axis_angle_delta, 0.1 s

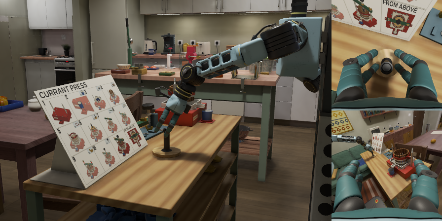R 303 -288 301, 51 84 -19, 81 -54 -22, 112, tips 19 -66 131, 19 66 131, -19 66 131, -19 -66 131. L 468 457 89, 45 12 -88, 26 -97 0, 33, tips 19 23 131, 19 -26 131, -19 -25 131, -19 26 131. Base. Camera 26 1590 424, 35 -91 -21, -93 -35 0

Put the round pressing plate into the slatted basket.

right position: 0.0 0.0 0.0; rotation: 0.47 -0.88 0.01 0.1; ring: 0.0 0.0 0.0
left position: 0.0 0.0 0.0; gripper: 2.4; thumb: 0.0 -0.6 0.0; index: 0.0 0.5 0.0; middle: 0.0 0.5 0.0; ring: 0.0 -0.6 0.0
base: 0.0 0.0 0.0
